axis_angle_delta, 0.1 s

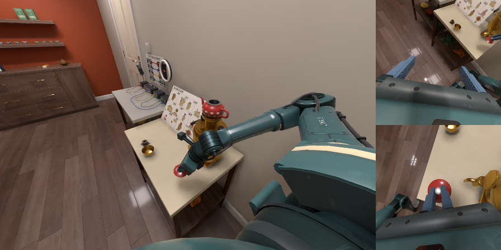R 387 -201 152, 42 28 -87, 54 -84 -1, 14. L 389 353 347, 53 -48 -70, -67 -74 0, 110. Base. Camera 103 -48 601, 68 -44 -58, -55 -84 0

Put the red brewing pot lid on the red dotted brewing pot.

right position: 0.6 -2.3 4.6; rotation: -0.03 0.02 -1.00 7.6; gripper: 1.0
left position: 0.0 0.0 0.0
base: 0.0 0.0 0.0
